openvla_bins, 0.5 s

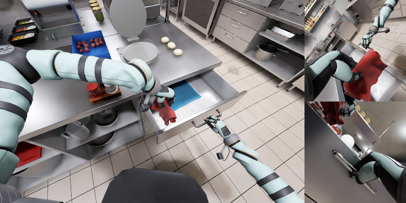R 281 98 601, -33 -23 92, -28 -90 -32, 0, tips 13 34 102, 18 41 105, 4 37 102. L 54 14 477, 2 56 82, -96 26 -15, 2, tips 14 -31 103, 18 -46 105, 3 -46 104. Base. Head 6 46. Camera 1322, -2 -57 -82

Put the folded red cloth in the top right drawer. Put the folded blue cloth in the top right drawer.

126 127 134 128 128 128 0 128 128 128 128 128 128 128 128 128 128 128 128 128 128 128 0 128 128 128 128 128 128 128 128 128 128 128 128 128 128
